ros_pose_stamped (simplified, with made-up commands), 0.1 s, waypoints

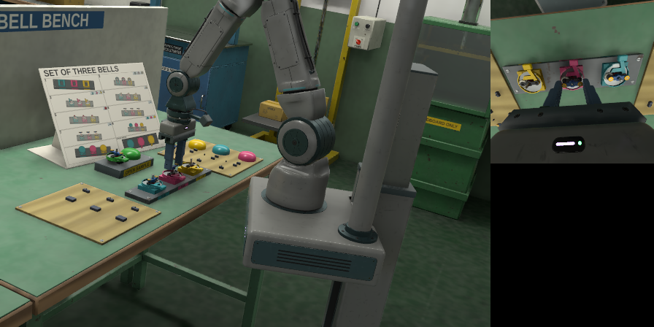R 384 -155 57, 0 0 -100, 42 91 0, 41. Base. Camera 225 1330 595, -2 -95 -32, -99 -3 15
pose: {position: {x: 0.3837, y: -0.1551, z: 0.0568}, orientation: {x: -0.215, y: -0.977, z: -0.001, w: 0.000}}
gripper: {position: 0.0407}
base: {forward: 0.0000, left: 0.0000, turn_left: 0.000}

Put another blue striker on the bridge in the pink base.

pose: {position: {x: 0.3840, y: -0.1554, z: 0.0508}, orientation: {x: -0.212, y: -0.977, z: 0.002, w: -0.001}}
gripper: {position: 0.0318}
